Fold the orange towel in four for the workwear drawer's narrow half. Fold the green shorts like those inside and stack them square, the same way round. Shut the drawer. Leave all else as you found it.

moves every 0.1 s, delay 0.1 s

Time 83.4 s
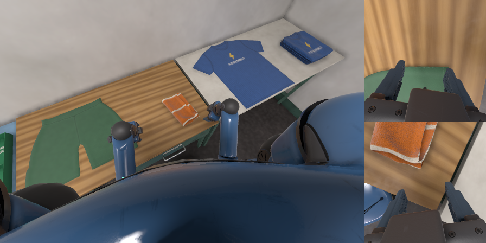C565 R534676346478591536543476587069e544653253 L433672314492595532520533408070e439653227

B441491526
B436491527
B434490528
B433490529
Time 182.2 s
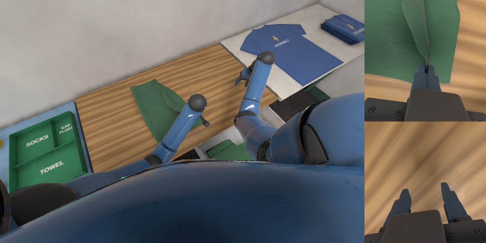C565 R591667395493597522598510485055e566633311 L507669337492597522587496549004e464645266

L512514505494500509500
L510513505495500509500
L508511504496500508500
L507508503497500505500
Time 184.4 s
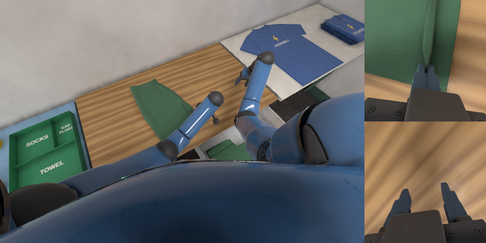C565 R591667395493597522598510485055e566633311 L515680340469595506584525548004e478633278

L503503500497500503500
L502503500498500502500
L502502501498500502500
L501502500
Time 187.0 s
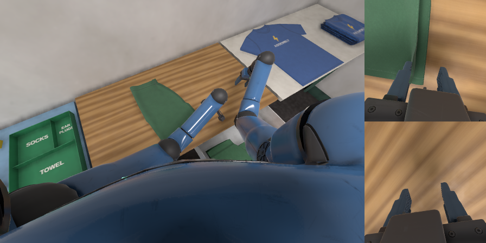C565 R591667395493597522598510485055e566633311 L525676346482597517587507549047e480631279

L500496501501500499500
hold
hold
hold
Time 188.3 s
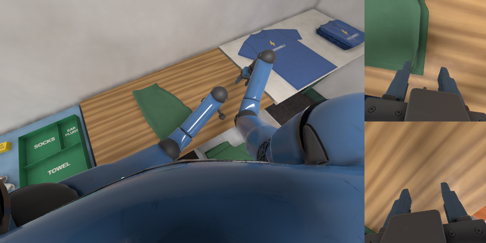C565 R591665396493597522598510485055e567632312 L525673346483597518587505550050e480632279

R500486499e499482498 L500486500e499482499
Re499489499 Le499489499
hold
hold
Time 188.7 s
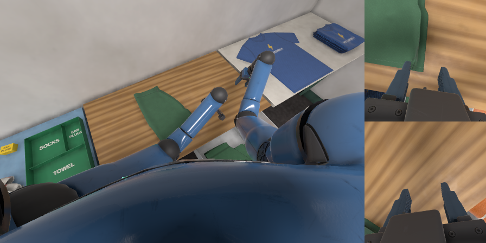C565 R591667395493597522598510485055e566633312 L525674346484597518587505550050e480632279

R500498501
hold
R499499499500500500497 L499499499
R496500496 L495499497
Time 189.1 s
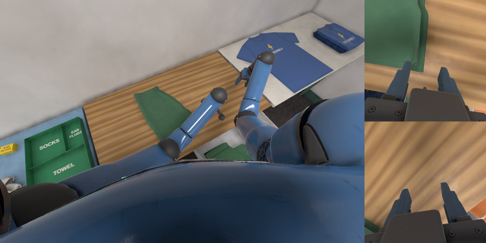C565 R591667395493597522598510485055e566633311 L525675346483597518587506550050e480632279

R492501493 L490500496
R489502491 L486502495
R486503489500499500491 L484502495
R483504487500496501500 L481502494500500499500
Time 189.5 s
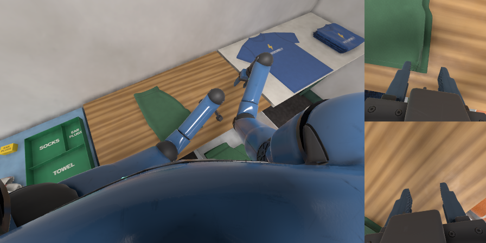C565 R588667393493597522598510485052e565635309 L521675345484597518587505549050e477634277

R480506484499492502494 L479502494
R477507481499490503500 L476503493500500499500
R473509478499490503494 L473504493500500499500
R470510476499490503500 L470505492500500499500
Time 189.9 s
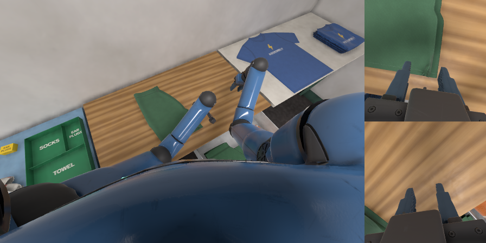C565 R579670386489597520599512495038e561640303 L512676342485597519587504549050e471640273

R468510474499490503494 L468505492500500499500
R466511472500490502500 L466505492500500499500
R465512472499490503495 L465505493500500499500
R466512472499490503500 L465505493500500499500
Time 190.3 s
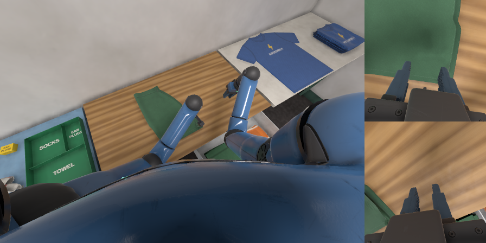C565 R565675375482597518598516510026e555646293 L498678339487597519587502549050e461646266

R466512472499490503494 L466505494500500499500
R467511473499490503500 L467505495500500499500
R468510475499491503497 L468505496499500499500
R469509476499492503500 L468505496499500499500
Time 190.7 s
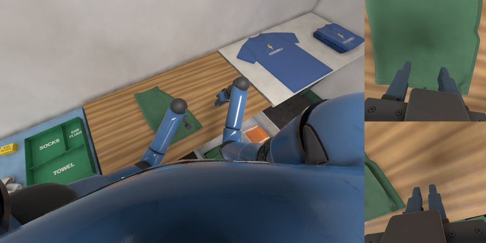C565 R550680363476596513595520525015e550650281 L483681337489598519587500549050e452650260

R470508476499493502497 L468505497498500499503
R469507477499494502500 L468505498498500499500
R469507477498495503500 L467505499498500499500
R469507477498495503500 L467505499497500499500
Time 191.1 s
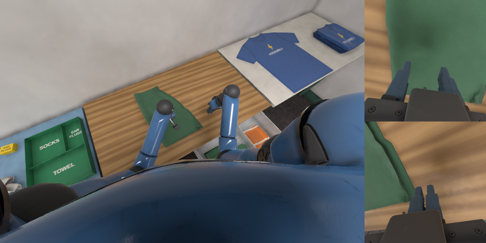C565 R537684353472596509591523535009e546652272 L469683335491598516587500549053e447651256

R470507477499494502500 L467504500497500499500
R472507478499494502500 L469504501498500499500
R473507479498495503492 L471504501498500499500
R475508481498495503500 L474504501498500499500
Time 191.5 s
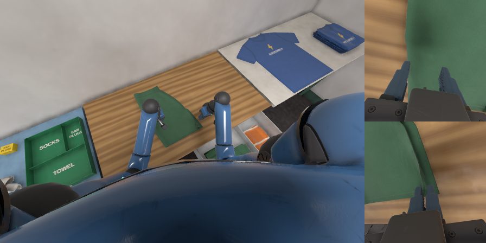C565 R523687343468595505587527542009e545653263 L455685336493599512587500549053e443652254

R477509483499495502500 L476504502498500499500
R479512484499496502500 L478503503498500499500
R481513485 L481503503498500498500
R485514487500500500500 L485503502498500498500
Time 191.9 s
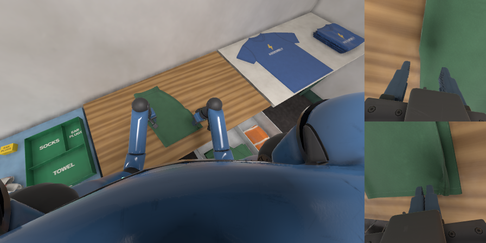C565 R513691335465594500583531547000e545654258 L444687337496599509587499549053e441652255

R490513491 L488502502499499498500
R495512495 L492501503
R500511498 L496502503500500499500
R502510500 L497502502
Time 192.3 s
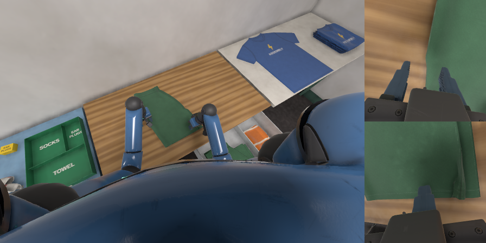C565 R508697331465594500583531547000e546653254 L438688338499600507587498549053e439651257

R503509501 L497502502499500499500
R504507502 L498501502
R505505502 L499501502
R507503502 L499501502500500499500
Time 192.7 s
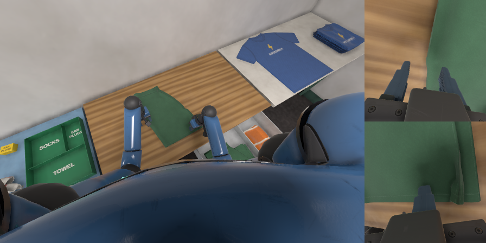C565 R509701331465594500583531547000e546653253 L437689339500600506587497549053e439651258

R509501503 L498501502
R512500505 L498501502500500499500
R515500507 L499501502500500499500
R516500507 L499500502500500499500
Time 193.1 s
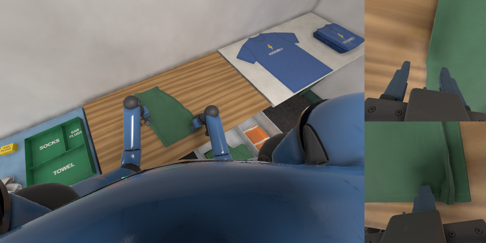C565 R513702333465594500583531547000e545654254 L436690340501600506587496549053e438651259

R516500507 L499500502500500499500
R516500507 L499501502
R517500507 L499501501499500499500
R516501507 L498501501
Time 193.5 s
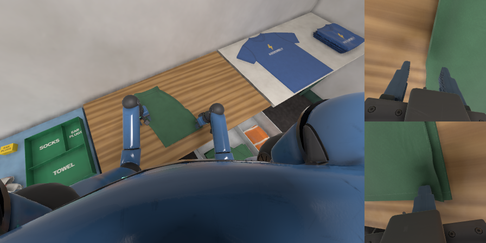C565 R520702336465594500583531547000e545654256 L436690341503600506587495549053e438651259

R515501507 L498501502500500499500
R514500506 L499501502500500499500
R513499505500500499510 L499501502500500499500
R510497506501500497500 L498501502500500499500
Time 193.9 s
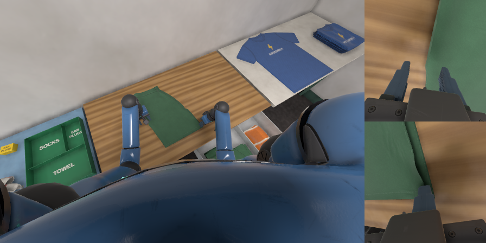C565 R527703339465594500583531547000e545654259 L435690341504600505587494549053e438650260

R508494507502500495520 L498501502500500498500
R505488508502500494500 L499501502
R503484509502500494518 L499502503500500499500
R502480510501499494500 L499502503500501499500
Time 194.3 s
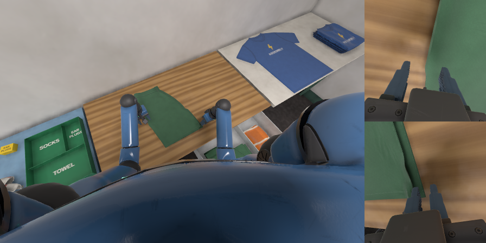C565 R531700342471596502584525548020e545654261 L435691342507600505587492549053e437650261

R500479510501499494500 L499502502
R500486506 L499502501500500499500
hold
hold
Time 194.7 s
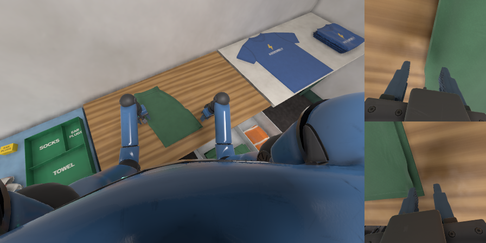C565 R531692345478597504586517549030e545653265 L434692343508600505587491549053e437650262

hold
hold
R497499503500500500503
R493498507500500500506
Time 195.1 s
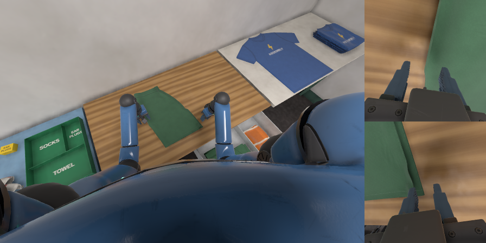C565 R531692345478597504586518549030e545653266 L434692343508600505587490549053e437650262

R491497509 L499500501
R489498510500500500510
R485499513500500499500 L500501501
R481500515499500498504 L500502501
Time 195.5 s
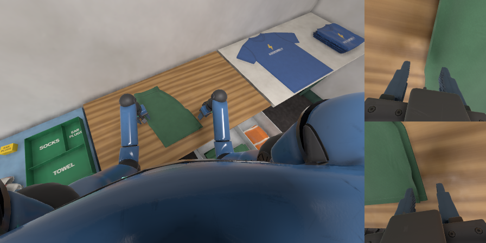C565 R527691349478597503586518549040e544653269 L434692344508600505587490549053e437650263

R476500518499500497500 L500502502
R472500521499500497504 L500503503
R470500522498499497500 L500503504
R469501522498499497504 L500503504
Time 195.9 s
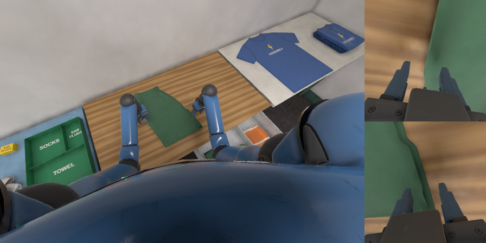C565 R517692357482598502586515548048e541651279 L434693344508600505587490549053e437649263

R471501522499500497500 L500504504
R474501522499500498500 L500504503
R476503522499500498500 L499504502
R477505521499500498500 L499505502
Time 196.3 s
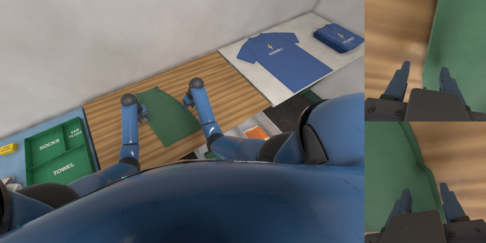C565 R505692367487599499587512549052e535646292 L434695346508600505587490549053e437649264

R478507521499499498500 L499505502
R480509520499499498500 L499505502
R485510517499500498500 L499506502
R489510512499500498500 L499507501
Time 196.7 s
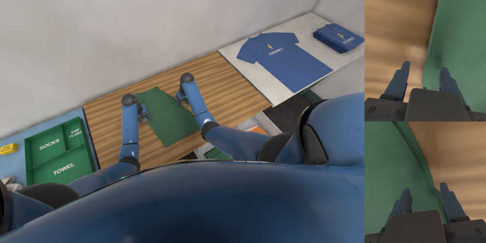C565 R495696376490599497586510549052e528639303 L434697347508600505587490549053e436649265

R494510507 L499507501
R497509504 L499507500
R498509502 L500506500
R499508502 L500506500
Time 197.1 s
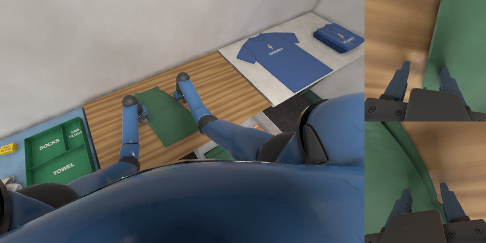C565 R492700380492600495587509549052e525635309 L433701348508600505587490549053e436649265

R499508501 L500507500
R499508501 L500508500
hold
L500501500
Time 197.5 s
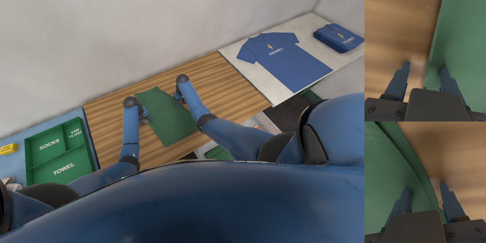C565 R491704381492600496587509549052e525634310 L433704348508600505587490549053e436649265

R501500499
hold
R500500500
R500501500 L500501500
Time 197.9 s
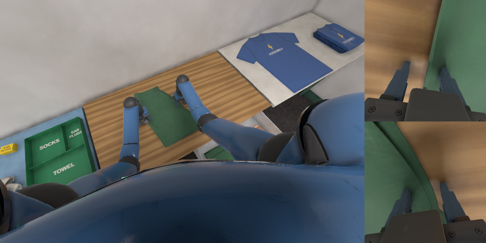C565 R491705381492600496587509549052e525634310 L433704348508600505587490549053e436649265

R500502500 L500502500
R500502500 L500503500
R500503500 L500503500
L500503500499500500500
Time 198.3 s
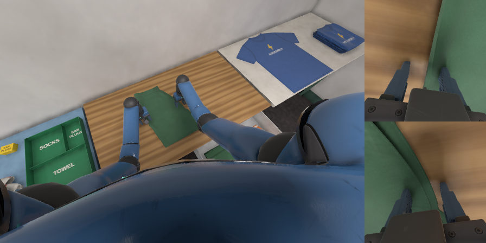C565 R491705381492600496587509549052e525634310 L433705348508600505587490549053e436649266

R500502500500500500496 L500503500499500500495
hold
R500503500
hold
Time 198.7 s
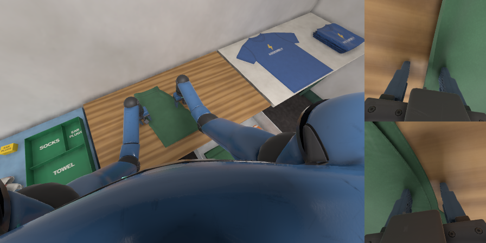C565 R491705381492600496587509549049e524634310 L433705348508600504587491549051e436649266

R499502499499500501496 L500503500500500500495
R498502499 L501502500
R498502499499500501495 L501502500500499499495
R497502498 L501503501
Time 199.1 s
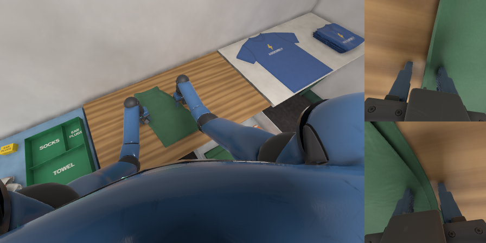C565 R491705381492600495587510549041e524634310 L433705348509600505587490549041e436649266

R497502498499500501495 L501503501500500499495
R497502498499500502500
R498502499499500502494 L501503501501500499496
R497503498499500502500 L502503501501500499500
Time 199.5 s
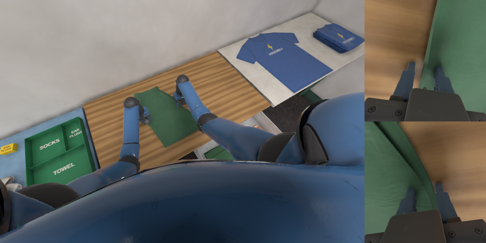C565 R490705381490599494586512549031e524634311 L434705349510599506586488549033e436649266

R497503498499500502496 L502503501500500499495
R496503498499500502500 L502503501501500498500
R497502498498500502494 L501503501501500498495
R496502498498500503500 L502503501501500497500
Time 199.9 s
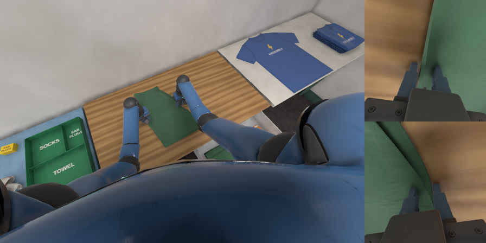C565 R489705380488599494586514549024e524634310 L435705349512599508586485549024e436649266

R497502499498500503496 L502503501501500497494
R496502499498500504500 L503503502502500497500
R496502499498500504494 L503503502502500497494
R496502498 L503503502
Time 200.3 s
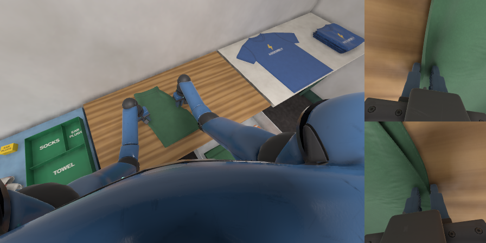C565 R488705380483598491585519548015e525634311 L436705350516598510585481548016e436649265

R496501499499500501496 L502502501500500499494
R497501499 L503502502
R497501499500500501496 L503503502500500500495
R497501499 L503502501
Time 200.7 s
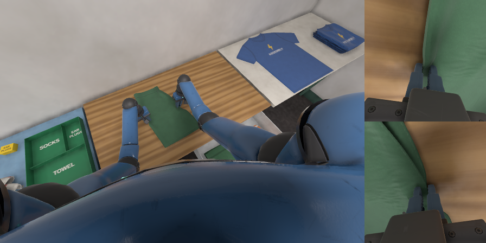C565 R488705379482598490585521548009e525633311 L437705350518598510585480548011e436649265

R498502499500500500497
R498502499 L503503501
R498502499 L503503502499500499495
R498502499 L502502501
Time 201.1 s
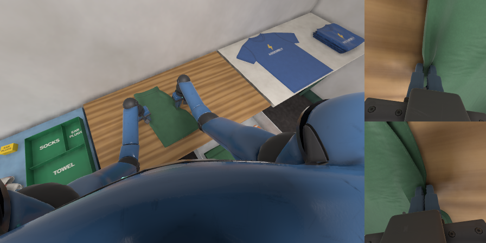C565 R487704379482598490585521548007e525634311 L437704351517598511585480548009e436649265

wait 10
R500503500
hold
hold
hold
hold
R500502500
hold
hold
R500503500500500500490
hold
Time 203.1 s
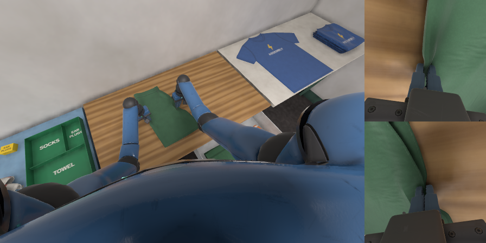C565 R486704379482598490585521548006e525634311 L438704351518598510585479549008e436649266

hold
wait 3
R501503500
hold
hold
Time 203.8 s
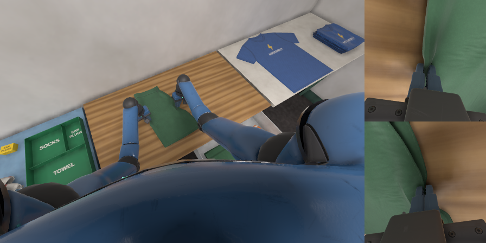C565 R486704379481598490585521549005e525634311 L438704351518598510585479549008e436649266

hold
R501501501 L501500500
R502498501 L501497500
R502496501 L501495500
R503494501 L501493500
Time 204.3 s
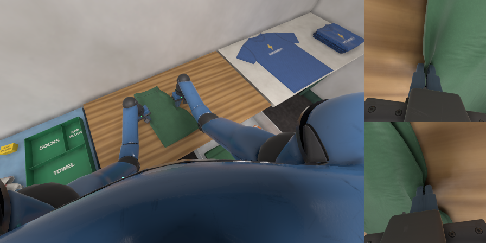C565 R487703378481598490585521548003e525634311 L438703351518598510585479548007e436649266

R503491501 L500491500
R502490501 L500489500
R502489501 L500489500
R502488501 L500488500
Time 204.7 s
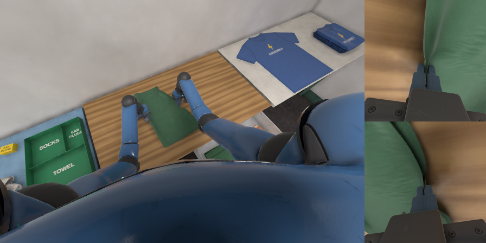C565 R487699379482598490585521548003e526634310 L438699350518598510585479549006e436649266

R503488502 L500487500
R503489502 L500487499
R502493501 L500492500
R501497500
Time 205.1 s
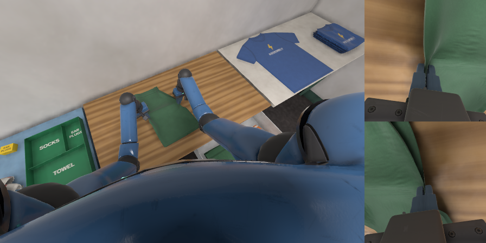C565 R489694379482598490585521548003e526635310 L438694350518598510585479549006e436648266

R500499500
hold
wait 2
R499502499 L498501499
R497504498 L496504497
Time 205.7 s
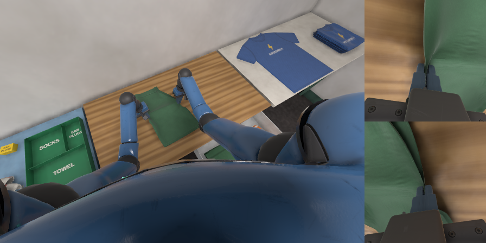C565 R489694379482598490585521548003e526634310 L438694351518598510585479548006e436648266

R496504498 L495506497
R496504498 L496506497
R496505498 L496506497500500501500
R497506498 L496506497
